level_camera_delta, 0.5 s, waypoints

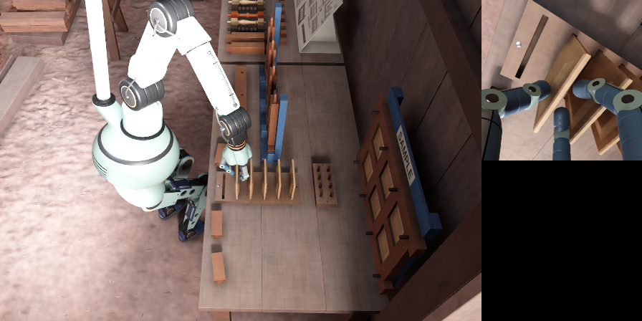R -6 1178 812, 4 100 0, 100 -4 -2, 27, tips 0 -22 146, 19 11 147, -18 10 147. Base. Camera 1289, 0 81 59, 100 0 0

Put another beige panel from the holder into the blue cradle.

R500499500500499499482t500508500i493495500m507496500 B500500500
